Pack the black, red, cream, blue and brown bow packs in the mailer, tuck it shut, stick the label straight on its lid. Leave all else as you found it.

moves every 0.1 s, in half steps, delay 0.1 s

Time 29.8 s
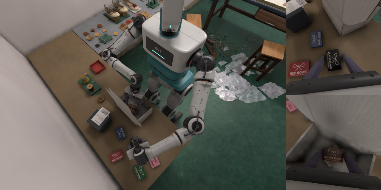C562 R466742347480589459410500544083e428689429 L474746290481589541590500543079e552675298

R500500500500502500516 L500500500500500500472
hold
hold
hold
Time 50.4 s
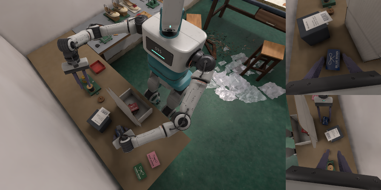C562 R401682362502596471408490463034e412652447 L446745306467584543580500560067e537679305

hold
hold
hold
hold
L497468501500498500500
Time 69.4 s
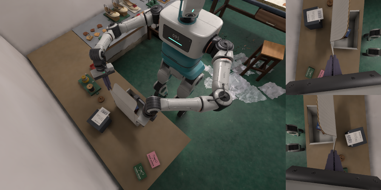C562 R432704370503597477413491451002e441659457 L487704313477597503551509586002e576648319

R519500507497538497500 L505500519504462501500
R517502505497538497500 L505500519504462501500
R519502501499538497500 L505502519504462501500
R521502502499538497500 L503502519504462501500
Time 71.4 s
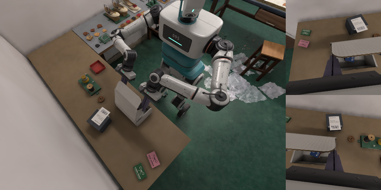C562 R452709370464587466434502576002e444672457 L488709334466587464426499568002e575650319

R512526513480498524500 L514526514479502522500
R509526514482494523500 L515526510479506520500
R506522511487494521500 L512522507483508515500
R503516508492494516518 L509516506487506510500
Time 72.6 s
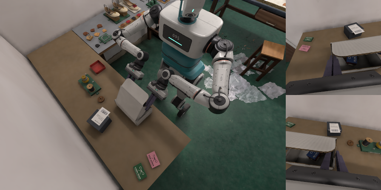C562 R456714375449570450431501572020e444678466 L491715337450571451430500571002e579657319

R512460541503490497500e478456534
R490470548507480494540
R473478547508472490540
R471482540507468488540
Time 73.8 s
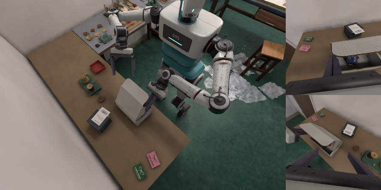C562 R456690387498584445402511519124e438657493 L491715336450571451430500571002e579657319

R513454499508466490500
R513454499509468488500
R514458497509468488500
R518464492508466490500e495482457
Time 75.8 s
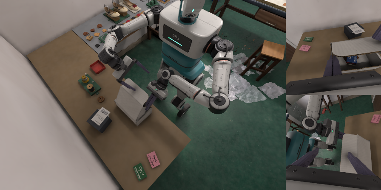C562 R487682370558581497436544437124e446653442 L491715336450571450430500571002e579657319

hold
R499500497
hold
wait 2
L500502500499500502518
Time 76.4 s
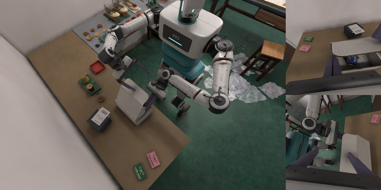C562 R486682369558581497436544437124e446653442 L491715336450571450430500571002e579657319

hold
hold
L498500499502500501500
hold
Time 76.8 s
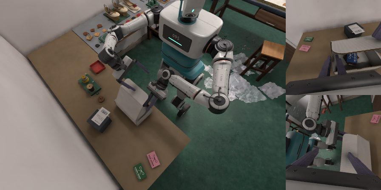C562 R486682369558581497436544437124e446653442 L491716337449571450430500571020e579658319

hold
L507488509
L522468526e493480502
L538458519504504500500
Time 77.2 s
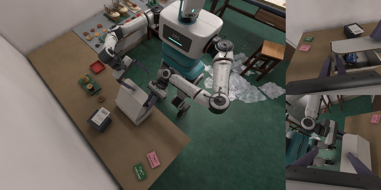C562 R486682369558581497436544437124e446653442 L492714338449571451430499571020e579657319

L553462491511512500500
L546470464517520500500
L515474450522526500500
L483472446523528501500
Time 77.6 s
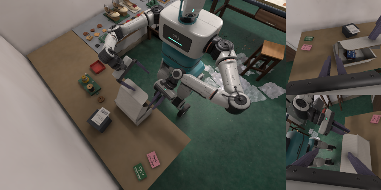C562 R487682369558581497436544437124e446653442 L502706335445575463438492578020e596651316

L458468447523528502500
R503504508 L446468451523530502500
R512508524 L442472456523530502500
R518516531502498501500 L438488471523528502540
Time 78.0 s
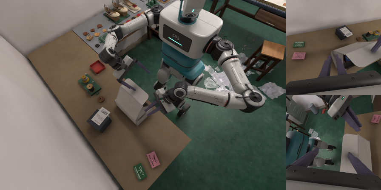C562 R487682371558581497436543437124e446653443 L492699323439578490456477587020e608648316

R519526527 L433510495523528502540
R518532520 L430532513523530501540
R517534517 L427548527523530501540
R515532517 L426556535523528502540
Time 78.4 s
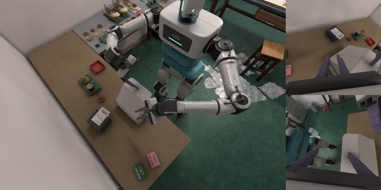C562 R491688376557582498436543437124e444657448 L477702323439577519476460588041e596651316

R516532515 L428556536523526502540
R513528511 L438552538520524504540
R510522508 L453546544516520502525
R506516507 L468542543513516501500
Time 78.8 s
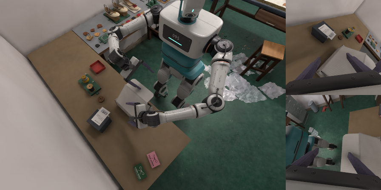C562 R494694379558582498436543437124e443661451 L463714332444571543495445583116e575662320

L478540541508514501500
L489532532506508500500
L504518523
R503486503 L508506512
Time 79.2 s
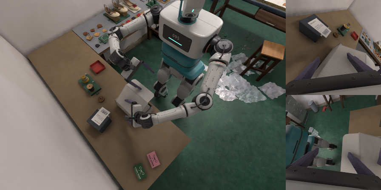C562 R495696380558582498436544437124e443662452 L459722340448567553502439579116e565668326

R508460507 L507504505500500500500
R519456518 L502502501
R535478531501500498500
R531508530501500496500
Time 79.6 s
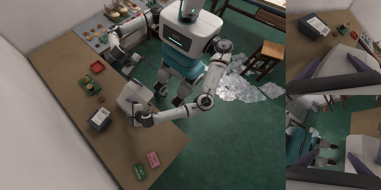C562 R498689383558582498436544437124e443660452 L460722341448567553502439579116e567669325

R515538512504500495500
R501554498
R495558491
R491558490497500503500
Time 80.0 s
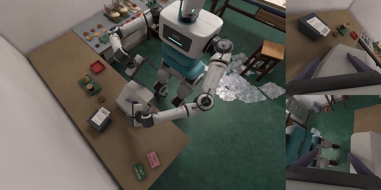C562 R501697385560580500437547437124e442664455 L460722341448567553502439579116e567669325

R489558489493502506500
R484558485492502510500
R479558481491500512500
R475554477489500513500
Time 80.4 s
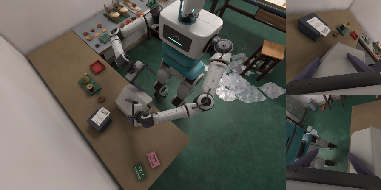C562 R499710383556583496435541436124e443669457 L460722341448567553502439579116e567669325

R470548473486500514500
R470538473485500516500
R472526478488502515500
R478514485491502512500
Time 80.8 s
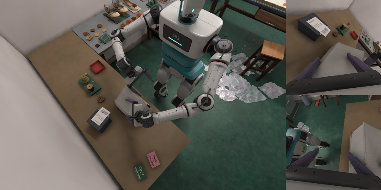C562 R492720377546588486431526432123e444672458 L460722341448567553502439579116e567669325

hold
R495500496497500501500
hold
R497498497
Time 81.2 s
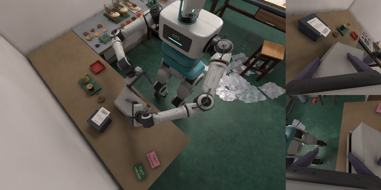C562 R491721376544588484431522431123e443672459 L460722341447567553502439579116e567669325

R494504500496498505500 L501506503500500500500
R488512504486494514500 L501512498500496500500
R487518506479494520500 L501518496498494499500
R490518503479498522500 L503522499
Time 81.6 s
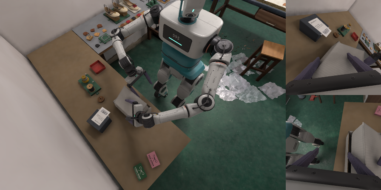C562 R490723377538590479432512428124e443672461 L459723340445566552500439579116e568670325

R494516498479500520500 L504524501
R496514494479500520500 L505524504496506500500
R497512497480500518500 L507522505492508503503
R500510500483500515500 L510522506490510505500
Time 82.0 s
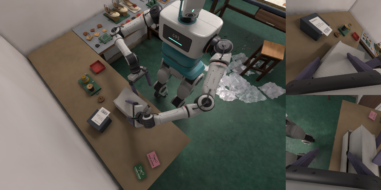C562 R489727377524590465432490427124e442674468 L460725340445566552502439579116e568671325

R505504504487500510500 L511522504485512505506
R510496508493500506500 L511522504481516503500
R506484513497500503500 L511522504480518503500
R496470516 L513522505479518505500
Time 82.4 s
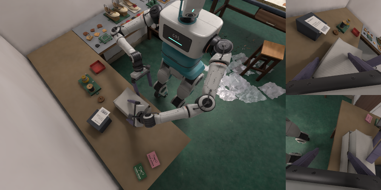C562 R490727378518589458433480429124e442675472 L461728341447568550511447584122e569672325

R489460522 L509516504479516505500
R484452524 L510516502480516503500
R485458522 L508512501487512501500
R489468517500500500500e492472516 L504508500493506502500
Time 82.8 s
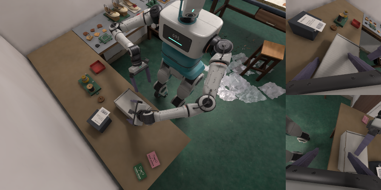C562 R488718383518589457433479429124e440671476 L464731342451573547522459588122e570671325

R494480510e494482510 L503508499e501494498
hold
L503508499498500499503
hold
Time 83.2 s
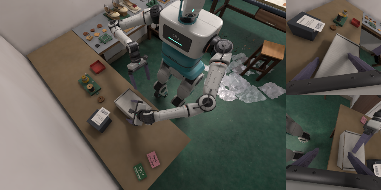C562 R486714385518589457433479429124e439668479 L463731342451573547524460588122e570670325

hold
hold
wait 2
R470494484496500511460 L509480488496502499500
R439488465494502521460 L515452474494502500500
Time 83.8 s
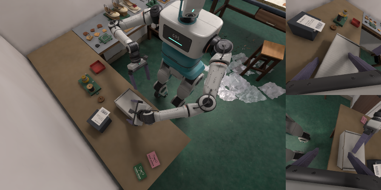C562 R486714385518589457433479429124e439668479 L464731342450573547523460588125e570670325

R418486453491504529460 L506436462487502501500
R407488446488504532500 L503444460478504500460
R402492444485504533500 L510458469471506502460
R402496444484506535460 L524472482470506501460
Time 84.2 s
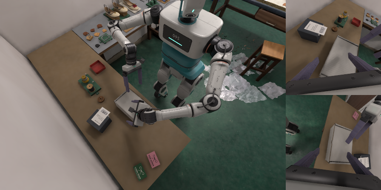C562 R470712375500587451437462432105e439666475 L466720335452578540525469592125e572663322

R402500444484506535465 L547470490468506500500
R404502443482504534500 L561464498470506501460
R407502446482504534500 L553470502476506501460
R410502450484504535500e504508484 L537482504485504500460
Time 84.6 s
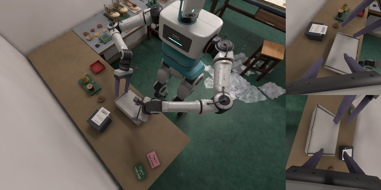C562 R448712362477578441448439440078e439667472 L475713332452585522529492595085e582654317

R417506450485504533500 L520492504492502499460
R426510454486504529500 L510496502496500499460
R446522464490502520500 L504498501498500499461
R467526474494500510500
